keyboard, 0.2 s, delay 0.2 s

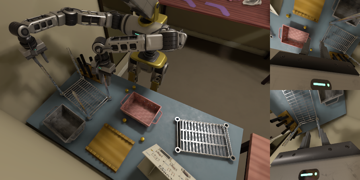R -536 604 613, -2 100 1, -67 0 -74, 32. L -171 629 487, -6 98 -19, -89 4 45, 32. Base. Camera 986, -2 82 57, 100 2 0

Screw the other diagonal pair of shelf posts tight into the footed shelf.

R> a16 f5 w8 q18 l1 L> a12 r4 w29 i4 q20 j2
